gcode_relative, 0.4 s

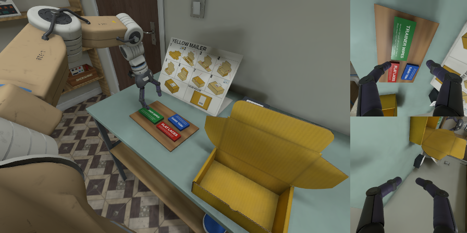R 407 -332 149, 53 75 -41, -6 51 86, 30, tips 0 -24 146, 0 23 146. L 468 499 104, 16 -17 -97, 98 17 13, 79, tips 0 48 146, 0 -48 146. Base. Head 40 42. Camera 89 54 526, 57 48 -67, 64 -77 0

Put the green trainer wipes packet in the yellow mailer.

T1 G91 G1 X0.1 Y-0.3 Z-0.2
T2 G91 G1 X-11.6 Y11.8 Z-8.8 A8.4 B7.9 C-12.1 S79.5
